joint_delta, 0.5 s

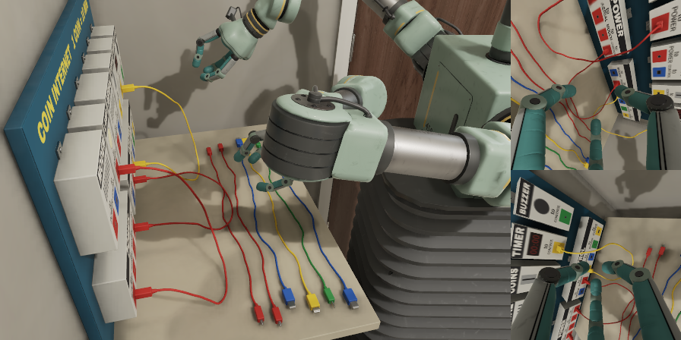R joints 131 43 -120 119 88 -79 -71, 588 -224 1131, 75 -6 -66, -66 6 -75, 23, tips 0 -20 147, 17 9 146, -17 10 147. L joints 103 13 -99 137 107 -143 16, 467 42 1039, 81 7 -59, 54 31 78, 67, tips 0 40 147, 36 -21 147, -37 -21 147. Torso joints 340. Base. Camera 450 704 1504, 1 -81 -58, -100 -2 0

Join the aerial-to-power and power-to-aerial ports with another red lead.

R513434413555573379800499t500500500i500500500m500500500 L579474404418664580603481t500490500i492505500m509505500 B500500500
